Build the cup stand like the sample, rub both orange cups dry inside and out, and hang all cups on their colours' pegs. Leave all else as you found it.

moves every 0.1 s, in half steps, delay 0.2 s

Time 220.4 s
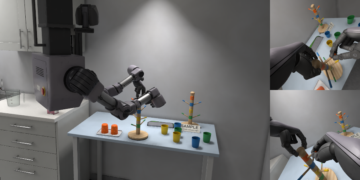C513 R519624675431543558562495578000t516546623i521555625m505547623r488543556l472540551e478607571 L507619688485598485434479428031t516475624i523430625m505429625r488458556l472461551e442600630

L500498500500524500500
L502498499500516500500
hold
hold
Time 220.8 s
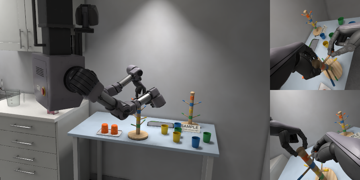C513 R519624675431543558562495578000t516546623i521555625m505547623r488543556l472540551e478607571 L507619688484598487425480437031t516475624i523430625m505429625r488457555l472460550e441601631

L502500499498510501500
L502500499498520501500
L501498497500524500500
L501498497500526500500
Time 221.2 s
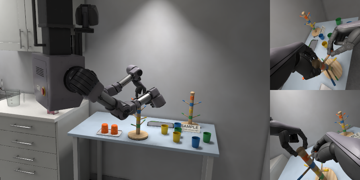C513 R519624675431543558562495578000t516546623i521555625m505547623r488543556l472540551e478607571 L507619688483598488421479442031t516475624i523430625m505429625r488457555l472460550e441600632

L501500497498526501500
L501500497498524501500
L501498497497524499500
L501498497497526499500
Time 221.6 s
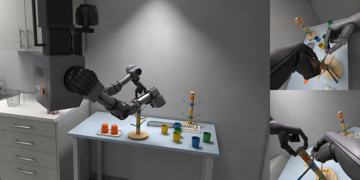C513 R519624675431543558562495578000t516546623i521555625m505547623r488543556l472540551e478607571 L507619688481598491412479457031t516475624i523430625m505428625r488457555l472460550e441600634

L502500499500526500500
L502500499500524500500
L501498497498524501500
L501498497498526501500
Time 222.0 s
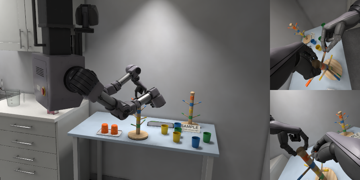C513 R519624675431543558562495578000t516546623i521555625m505547623r488543556l472540551e478607571 L507619688480598495406480473031t516475624i523430625m505429625r488457555l472460550e440599636

L501500497500526500500
L501500497500526500500t501468488
L502500496498526501500
L502498496498524501500
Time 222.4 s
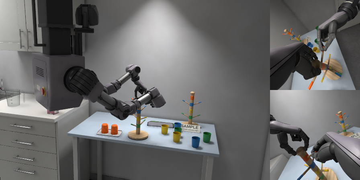C513 R519624675431543558562495578000t516546623i521555625m505547623r488543556l472540551e478607571 L507619688480598499403480490030t516475624i523430625m505429625r488457555l472460550e440598638

hold
L502500499498506501500
hold
hold
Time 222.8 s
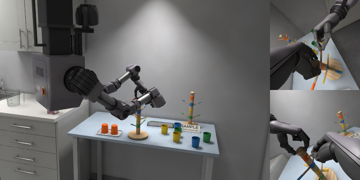C513 R519624675431543558562495578000t516546623i521555625m505547623r488543556l472540551e478607571 L507619688479598500402479500030t515475624i522431625m505429625r488457555l472460550e440597639

L501500497500512500500
L501500497500522500500
L501500497500528500500
L501500497498528501500
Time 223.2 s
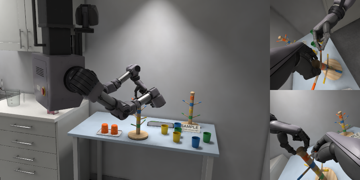C513 R519624675431543558562495578000t516546623i521555625m505547623r488543556l472540551e478607571 L507619688480598502402480507030t515475624i522431625m505429625r488457555l472460550e440596640

L501500497498528501500
L501498497498528501500
L501500494498528501500
L501500494500528500500
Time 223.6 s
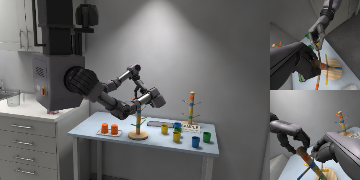C513 R519624675431543558562495578000t516546623i521555625m505547623r488543556l472540551e478607571 L506619688480598506406480526030t515475624i522431625m505429625r488457555l472460550e440593642

L499500496500528500500
L501500497498528501500
L501500497499528503500
L501500497499528503500t500468487i499513496
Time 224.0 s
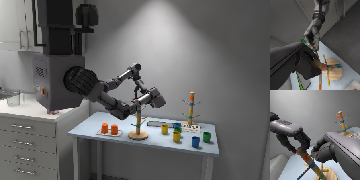C513 R519624675431543558562495578000t517546623i521555625m505547623r488543556l472540551e478607571 L506619687482598509412480543030t516475624i522432625m505429625r488457555l472460550e440590644

L501500497500528500500
L501500497500528500500
L501500497500528500500t499467487i500510497
L502500499500526500500
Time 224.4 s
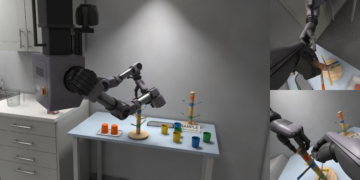C513 R519624675431543558562495578000t516546623i521555626m505547623r488543556l472540551e478607571 L506619687484598513423479561028t516475624i522435624m505430625r488457555l472460550e441586645

L502500499498518501500
hold
L502500496501502502500i500506499
hold
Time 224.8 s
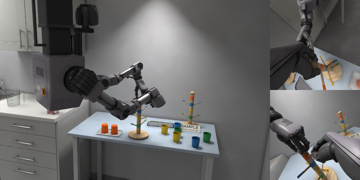C513 R519624675431543558562495578000t517546623i521555626m505547623r488543556l472540551e478607571 L506619688486598514430480568026t515475624i522437623m505430625r488457555l472460550e442582646

hold
hold
hold
Lt501475492i500503499m500514496
Lt500490498i500501500m500505499
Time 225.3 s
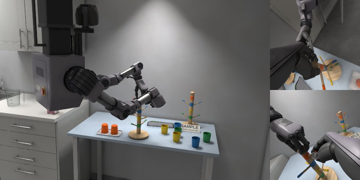C513 R519624675431543558562495578000t516546623i521556626m505547623r488543556l472540551e478607571 L506619687485598515430479568025t514474624i522438624m505429625r488457555l472460550e442583646

Lt500501500i500499500m500500499
Lm500499500
Lt500500499i500498500
Lt500499499m500498500
Lt500501499i500497500m500497500
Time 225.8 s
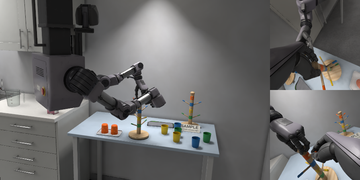C513 R519624675431543558562495578000t516546623i521556626m505547623r488543556l472540551e478607571 L506619687485598515430479568030t514478624i522436624m505428625r488457555l472460550e442583646

Lt500505500i501492501m500494500r500501502l500501502
Lt501508500i501488501m500492500r500501505l501502505
Lt501508501i501489501r500501505l501503506
Rt500512495i499490496m500497498 Lt501504501m500498501r500501505l500502505
Rt500511496i499491497m500497499 Lt500500501r500501505l500500504
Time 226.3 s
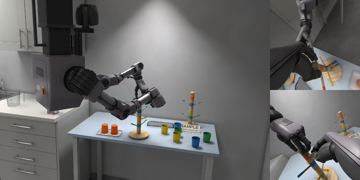C513 R519624675431543558562495578000t516546623i521556626m505547623r488543556l472540551e478607571 L506619687485598515430479568044t514484623i523427625m505421625r488458559l473462554e442583646

Li500498500m500502500r500501504
Lr500501504l500499502
Rt501513494i499490496m500496498 Lr500501502l500500501
Rt500512495 L501496502500498500500
